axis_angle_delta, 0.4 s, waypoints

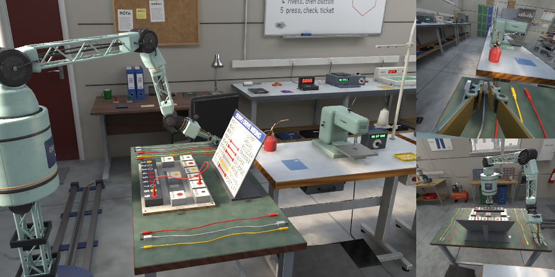R 982 478 825, 87 0 -50, 0 -100 0, 14. Base. Camera 489 -1459 1556, 20 92 -34, 98 -21 0

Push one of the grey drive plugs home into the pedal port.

position: -3.8 -4.7 7.0; rotation: 0.58 0.59 -0.57 18.3; gripper: 0.0
base: 0.0 0.0 0.0
